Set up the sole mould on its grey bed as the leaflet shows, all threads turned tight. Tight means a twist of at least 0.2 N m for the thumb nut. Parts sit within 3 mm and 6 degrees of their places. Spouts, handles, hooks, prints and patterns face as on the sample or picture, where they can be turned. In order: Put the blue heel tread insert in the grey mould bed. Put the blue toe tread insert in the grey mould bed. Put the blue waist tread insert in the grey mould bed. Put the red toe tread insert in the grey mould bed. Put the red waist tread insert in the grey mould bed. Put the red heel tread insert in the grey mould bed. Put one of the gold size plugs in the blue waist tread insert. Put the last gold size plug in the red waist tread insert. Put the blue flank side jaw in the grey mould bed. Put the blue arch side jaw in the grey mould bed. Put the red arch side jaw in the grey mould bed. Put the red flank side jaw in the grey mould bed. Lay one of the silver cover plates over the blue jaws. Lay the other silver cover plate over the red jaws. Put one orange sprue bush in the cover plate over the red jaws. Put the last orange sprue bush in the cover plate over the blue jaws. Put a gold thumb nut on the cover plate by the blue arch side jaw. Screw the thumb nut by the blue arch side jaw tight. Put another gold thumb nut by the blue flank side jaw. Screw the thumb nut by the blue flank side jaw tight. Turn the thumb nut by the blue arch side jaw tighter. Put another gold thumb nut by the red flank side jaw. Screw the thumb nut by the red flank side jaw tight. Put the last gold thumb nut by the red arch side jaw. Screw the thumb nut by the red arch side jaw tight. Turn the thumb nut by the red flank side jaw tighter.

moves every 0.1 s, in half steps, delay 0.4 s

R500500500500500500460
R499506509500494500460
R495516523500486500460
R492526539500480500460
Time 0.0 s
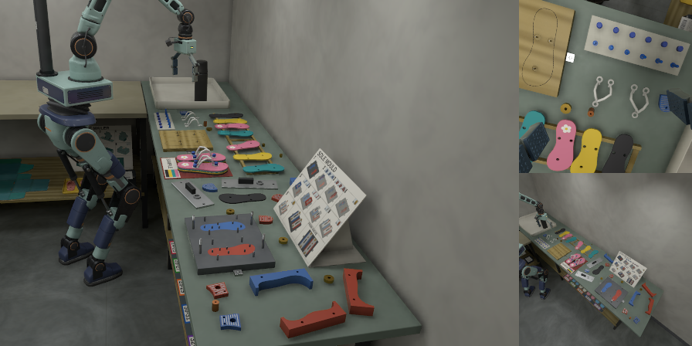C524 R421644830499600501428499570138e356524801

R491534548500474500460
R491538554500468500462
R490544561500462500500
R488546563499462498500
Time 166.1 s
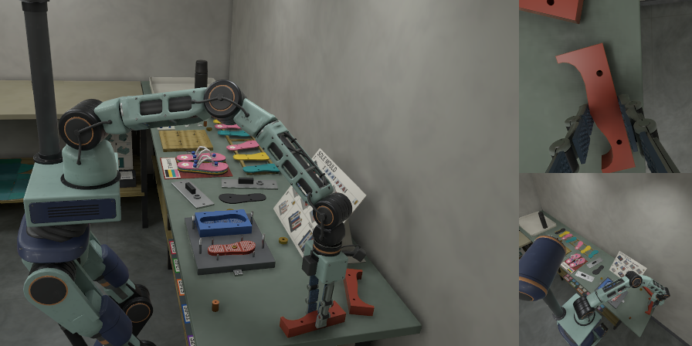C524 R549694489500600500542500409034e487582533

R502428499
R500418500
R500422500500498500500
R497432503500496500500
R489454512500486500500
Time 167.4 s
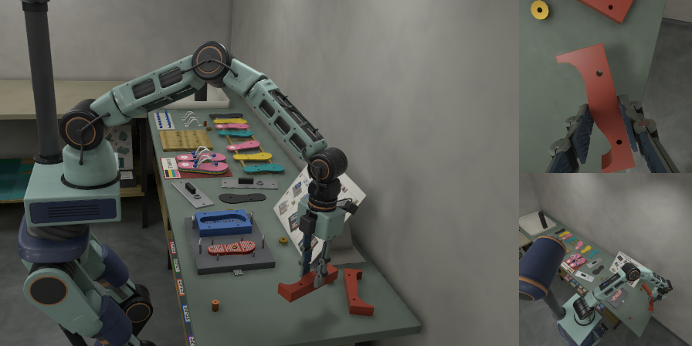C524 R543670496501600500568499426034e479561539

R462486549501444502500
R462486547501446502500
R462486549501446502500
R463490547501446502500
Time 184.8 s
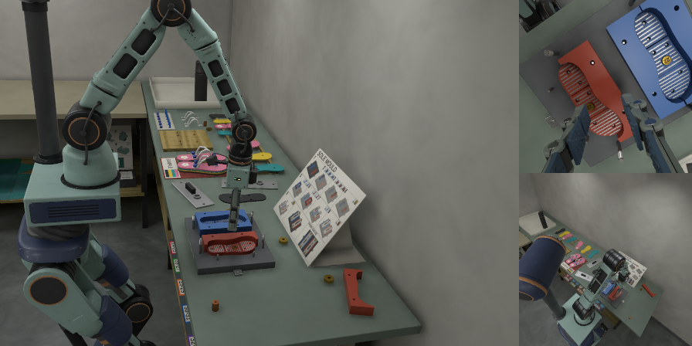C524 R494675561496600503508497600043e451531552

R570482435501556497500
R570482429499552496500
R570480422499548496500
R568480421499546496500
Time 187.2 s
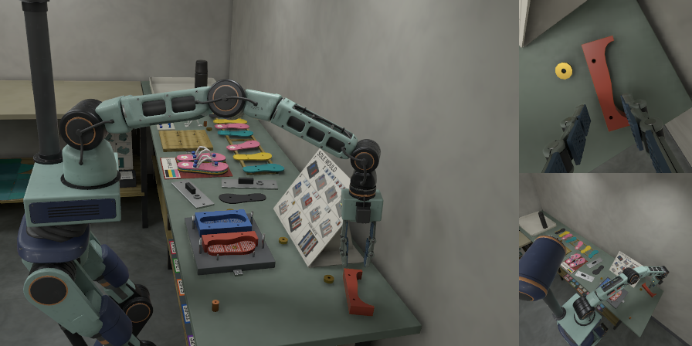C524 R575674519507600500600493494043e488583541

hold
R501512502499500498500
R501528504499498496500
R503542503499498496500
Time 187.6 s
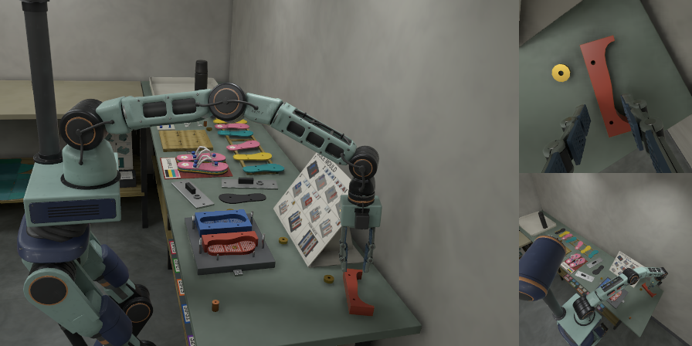C524 R575677519508600500599492494043e488584541

R503550503501498496500
R503550503501498496500
R500544500
R500534500
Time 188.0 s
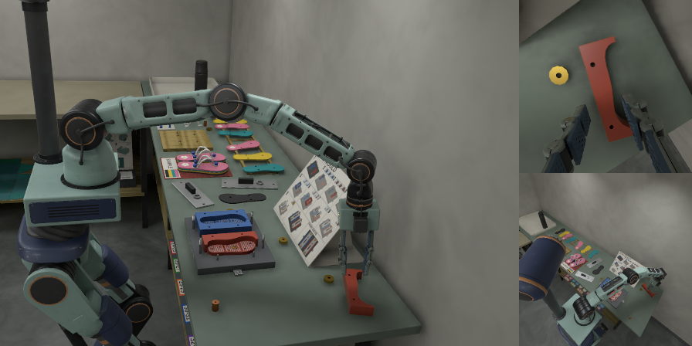C524 R575681520510600499599490495043e488584541

R502524499
R500514500
hold
hold
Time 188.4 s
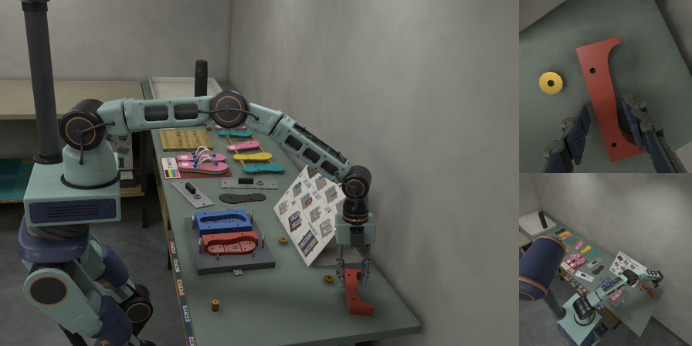C524 R576692520512599499599488496043e489589541

R500500500500500500474
hold
hold
hold
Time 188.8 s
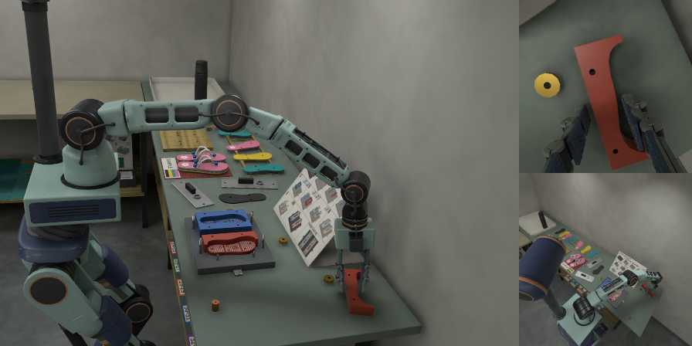C524 R576694520512599499599488495043e489591541

hold
hold
hold
hold
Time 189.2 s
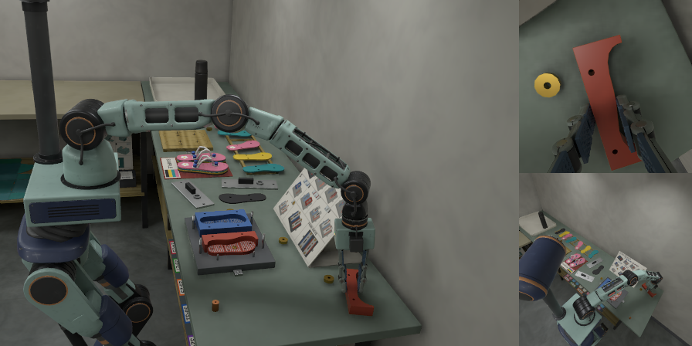C524 R576694520512599499599488495030e489591541

R500478500
R500452500
R503424501
R500410500
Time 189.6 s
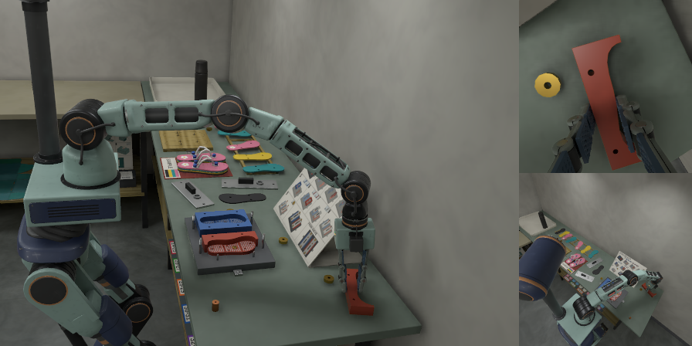C524 R576694520512599499599488495029e489591541

R499400498
R498398494500494500500
R490404484500476500500
R481412475498460501500
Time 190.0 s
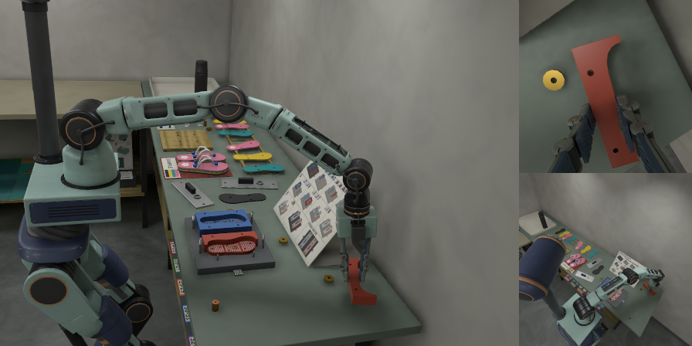C524 R576683520512599500599488496029e488585542

R477428470498458501500
R476446474501460502500
R469470473501456502500
R458492477500454500500
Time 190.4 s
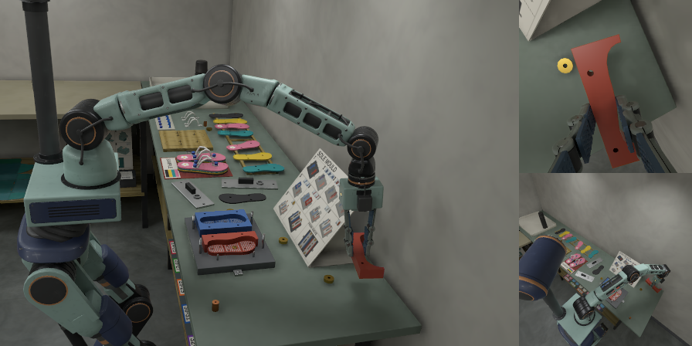C524 R574662518512599501599488508029e485573541

R446506479498450501500
R435510485499446503500
R428514494501444502500
R423514504500446500500
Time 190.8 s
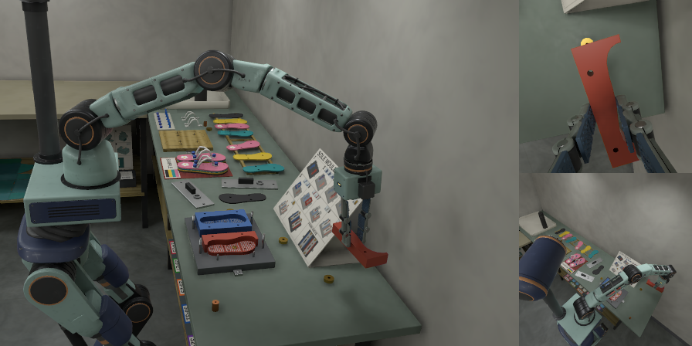C524 R568653512511599504591488540029e480564536

R415516517500446500500
R409520530499444503500
R408522541499446503500
R409522549501450502500
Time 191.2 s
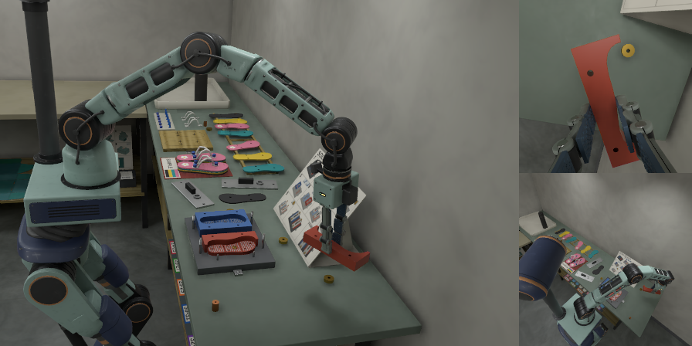C524 R554656510509599508568488573029e473553532

R411520555501454502500
R414520558501458502500
R416522561501460502500
R418522563501462502500
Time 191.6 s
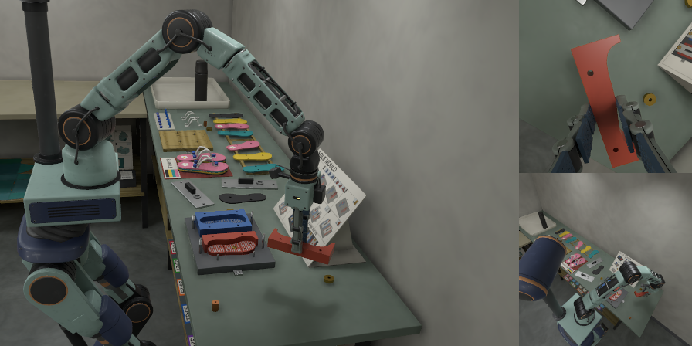C524 R535661517506599509533489594029e463542532

R420520562501466502500
R424518561501468502500
R436518552501472502500
R445520543501478502500
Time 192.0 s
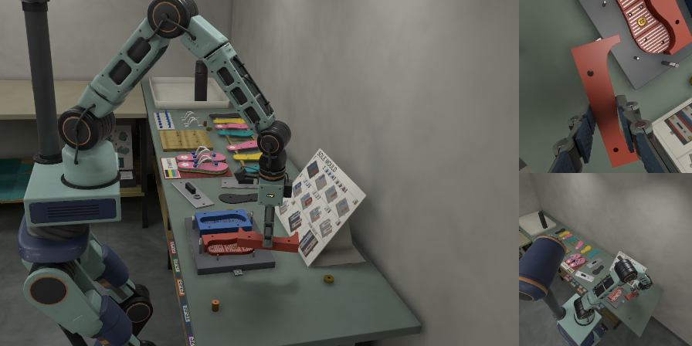C524 R516667530503599511502489599029e455534534

R465530527501488502500
R482538515503494501500
R495534504
R497524499500500500500
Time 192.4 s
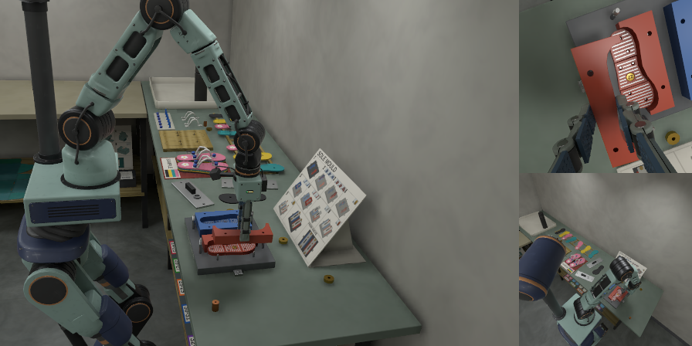C524 R500672542500599510479490597029e450530537

hold
R500502500
hold
hold
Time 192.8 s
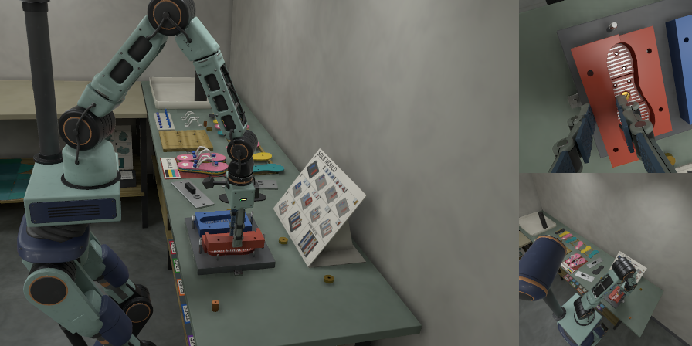C524 R497679545499599511475489596029e454533537

R500478500499500498500
R500466500496500495500
R500480500494502494500
R501504502492504494500
R501516502494502496500
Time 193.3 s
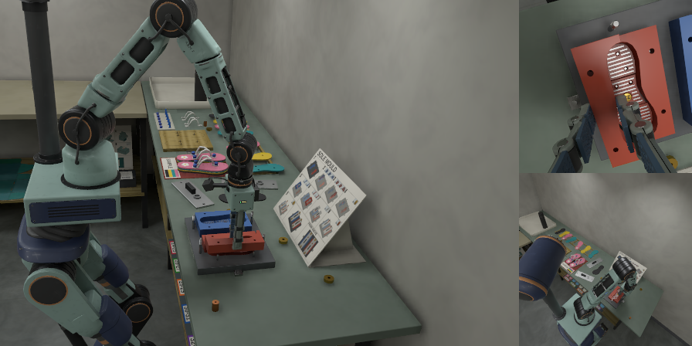C524 R497680545499599511475489596029e455534537

R500516500
hold
R500500500
hold
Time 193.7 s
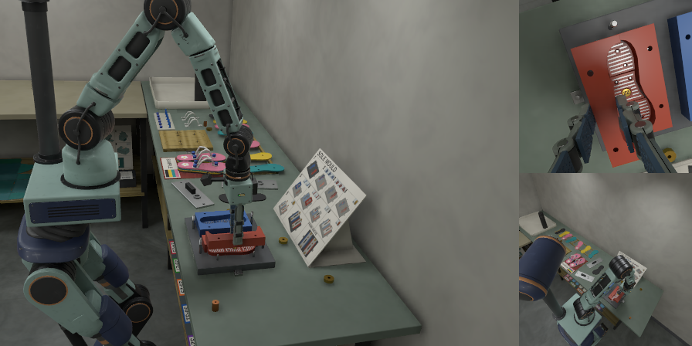C524 R497677545503600507476494597029e451531541

hold
R500498500499500498500
R498498501497500497500
R499498503495500498500
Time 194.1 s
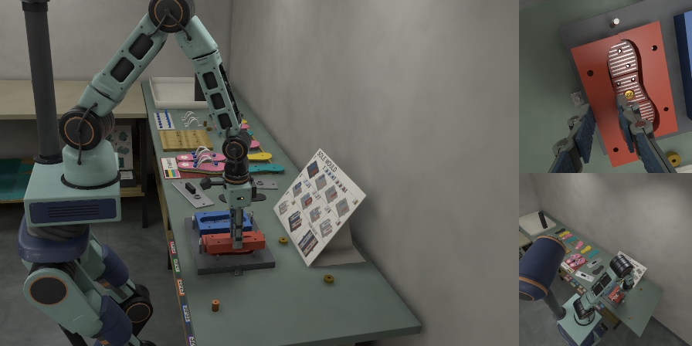C524 R497680545504600506476496597029e453532541

R501502502
R500506500498500501500
R499508498
R500508500
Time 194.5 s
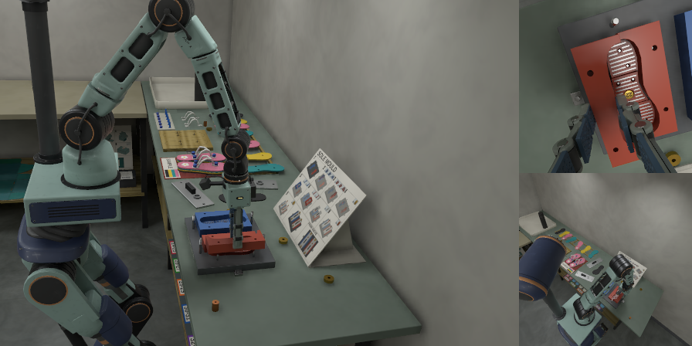C524 R497680545506600505476497597029e453532542

R500508500
R500508500
R498508501
R498508501
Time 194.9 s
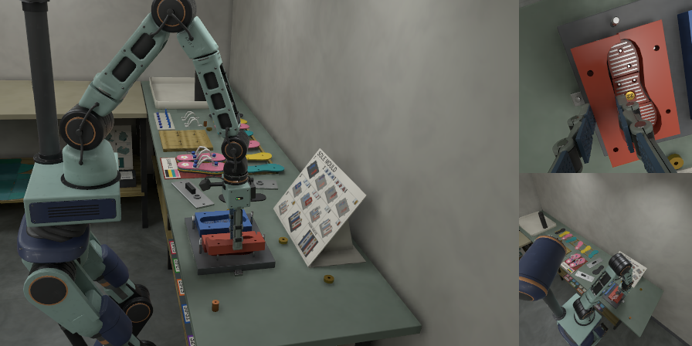C524 R497682545506600503476499597029e454533544

R500508500
R502510499499500498500
R500508500
R499508498
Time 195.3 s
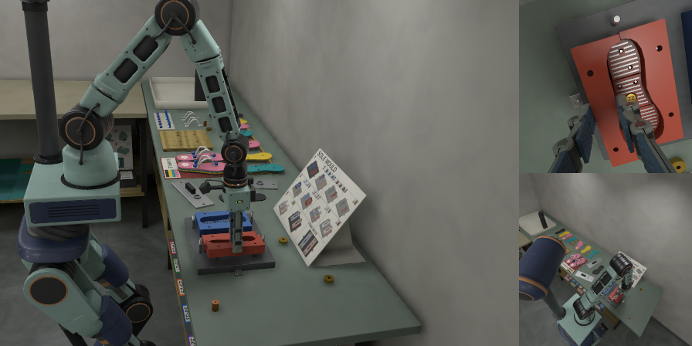C524 R497684545506600503476499597029e456534544

R499508498
R502508499
R500508500
R500510500
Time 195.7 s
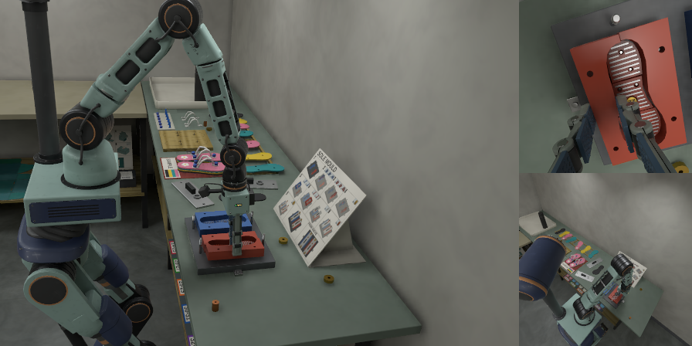C524 R497686545506600502476499597029e458536544

R500498500500500500500
hold
hold
hold
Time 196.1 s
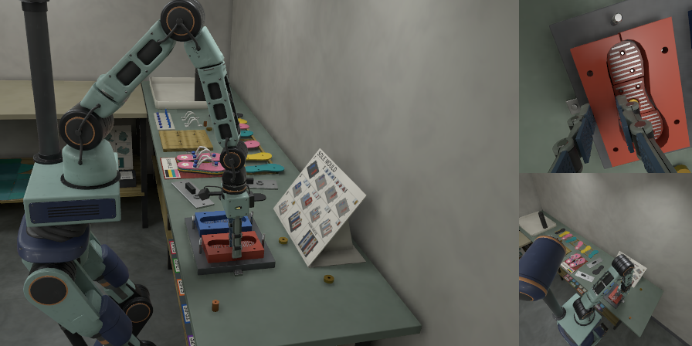C524 R497688545506600503476499597029e459537543

hold
hold
R500500500500500500510
R500500500500500500508
hold
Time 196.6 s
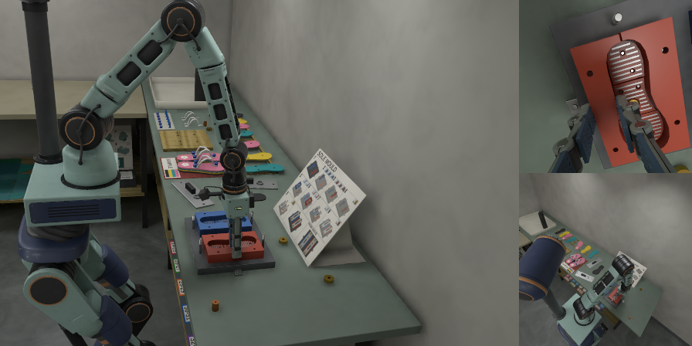C524 R497688545506600503476499597028e459537543

hold
R500498500
R500482500
R499460503498500501492
R499448515
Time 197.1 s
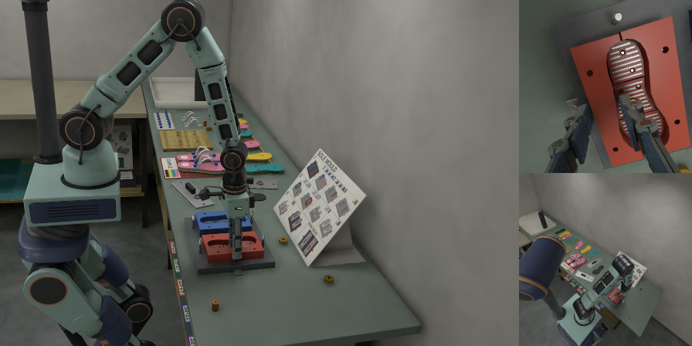C524 R497688545506600503476499597037e459537543

R502446531
R503460552500502500500
R505482575
R507496593501504502500
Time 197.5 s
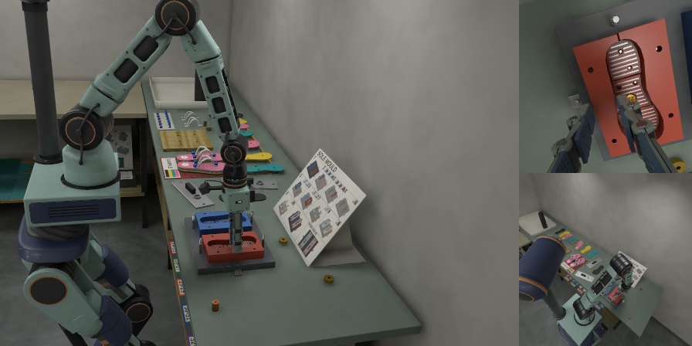C524 R497683546506600502476499597029e456534544

R507500606499504503500
R507500610
R507498610500502500500
R507500610501504502500
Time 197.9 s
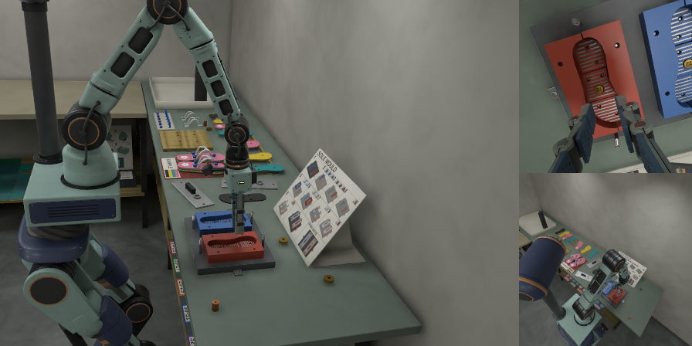C524 R498676559506600502477499597029e449530551

R508500607501504502500
R508500607
R506498608502504499500
R506500608501504502500
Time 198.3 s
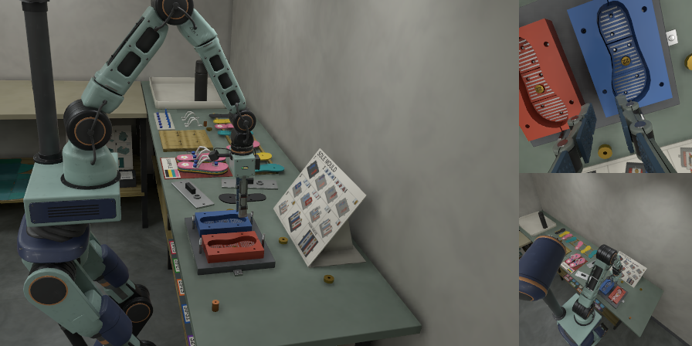C524 R499675583505600501479500598029e449532566

R507500610501502502500
R508500607500502500500
R507498610502504499500
R506500608503504501500
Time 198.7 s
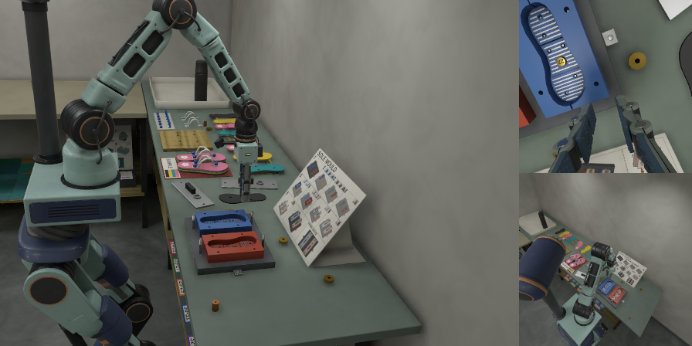C524 R501675606503600501482500598029e449537579

R506500608
R506500608500502500500
R507500610500504500500
R507500606
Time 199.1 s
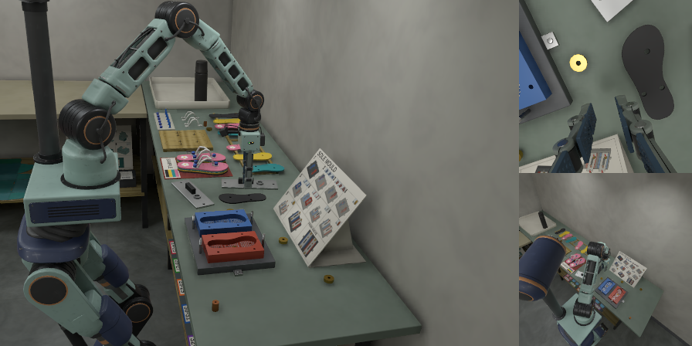C524 R502675630502600500485500599029e448545591

R507500604503504501500
R505500592
R506502576502502499500
R505504557
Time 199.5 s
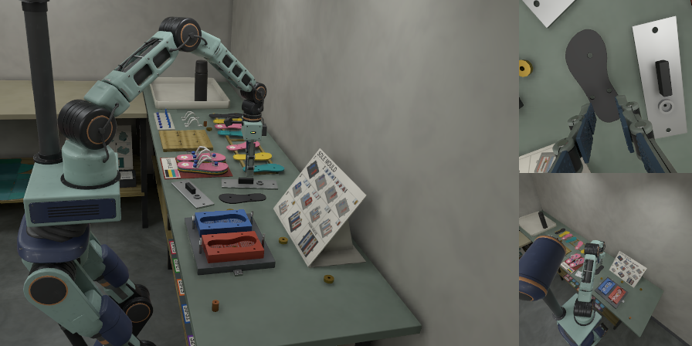C524 R503675654501600499487501599029e449556602

R504512541
R503510520
R501504508
hold
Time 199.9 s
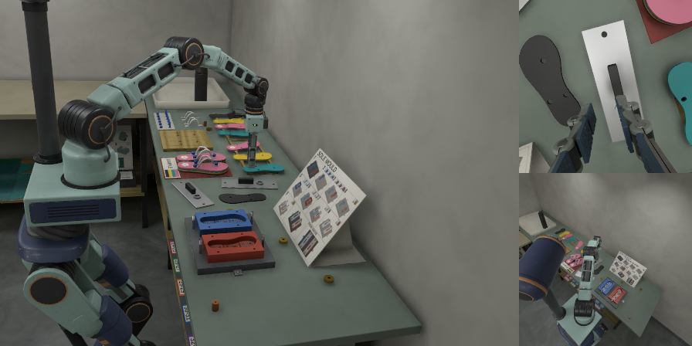C524 R505675672500600500489501599029e450570611

hold
R500518500500502500500
R497536499
R497550497
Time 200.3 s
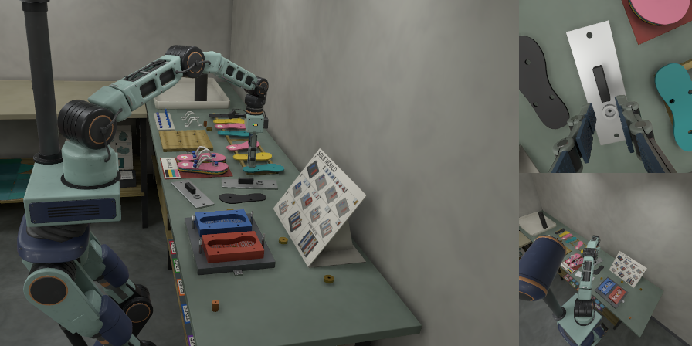C524 R505677676500600500489500599029e451577614

R497554497
R499552496
R499546498
R500534500
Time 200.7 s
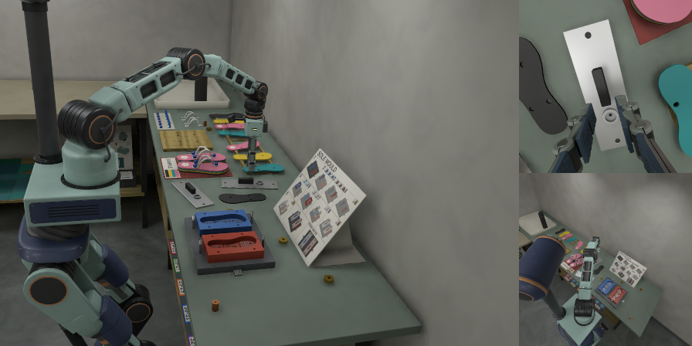C524 R505682676500600500490500599029e451579614

R498524501
R500512500
hold
hold
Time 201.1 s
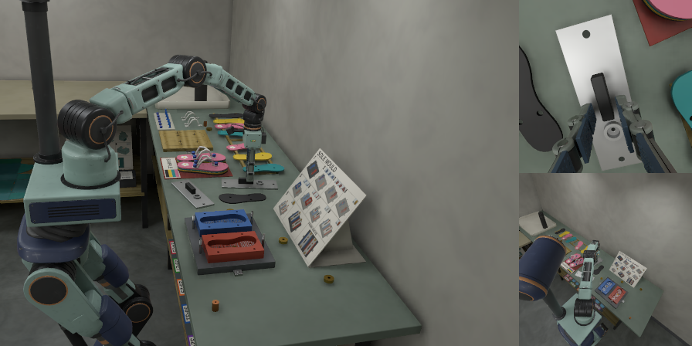C524 R504693675500600500490500599029e452584616

R500498500500502500471
hold
R501500502
hold
R500502500
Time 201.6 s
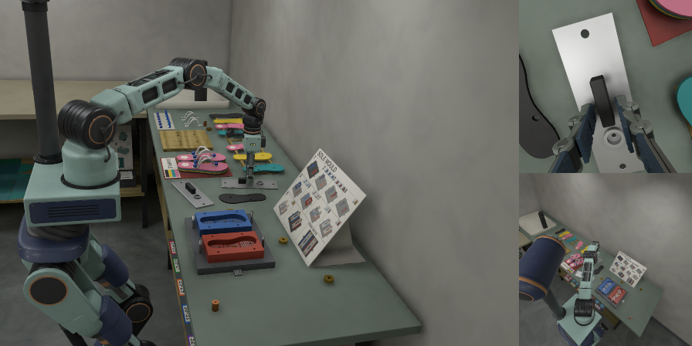C524 R504695675500600500490500599029e452586616

hold
hold
hold
hold
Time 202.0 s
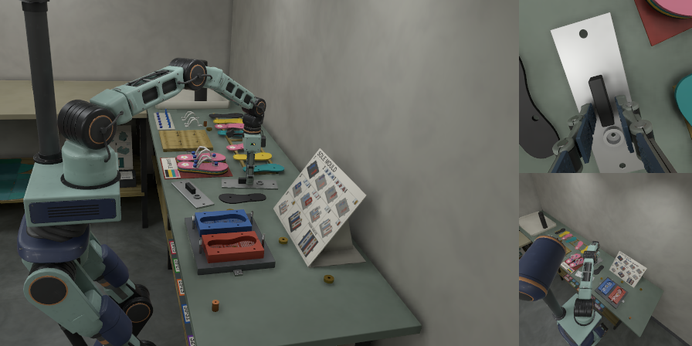C524 R504695676500600500491500600027e452587616

hold
R500476500
R500450500
R501424502
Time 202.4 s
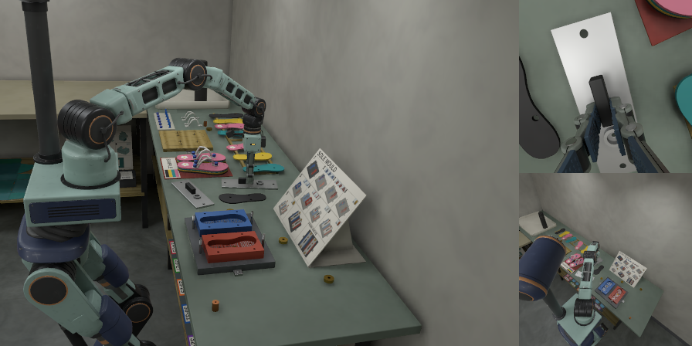C524 R504695676500600500491500600015e452587616

R499418496
R498426488
R495444474500498500500
R491468450500496500500
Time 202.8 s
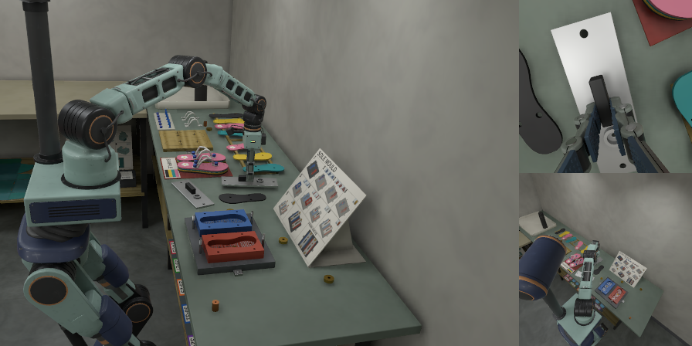C524 R504690676500600500491500600015e452583615

R486484429
R481492409499496503500
R479494399499494503500
R477494392498494501500
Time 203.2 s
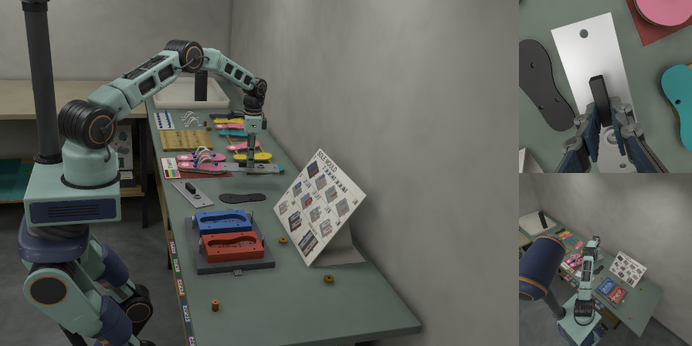C524 R504676673501600500490500599015e450571612

R477492393498494501500
R477494392498494501500
R477496392498494501500
R477494392498494501500
